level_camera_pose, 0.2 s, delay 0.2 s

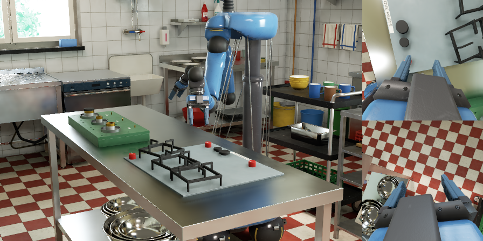R -50 615 3376, -48 82 30, 54 0 84, 94. L 74 520 2195, 4 91 -41, -98 -4 -18, 59. Base. Camera 650, 0 23 97, 100 1 0
R488654999452582530554500584094 L518630799504591459402496482059 B500500500

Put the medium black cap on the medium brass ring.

L538634783512594467406500465059
